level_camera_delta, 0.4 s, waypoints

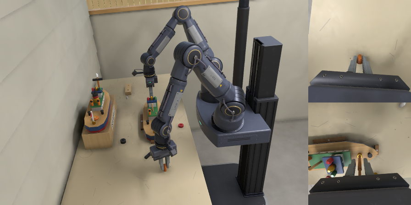R -83 799 1455, 0 100 0, -4 0 100, 24. L -25 888 923, 0 100 0, -92 0 -39, 16. Base. Camera 914, -4 51 86, 100 8 0

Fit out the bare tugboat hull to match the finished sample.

R500489500499499500500 L499489503500501501484 B500499500
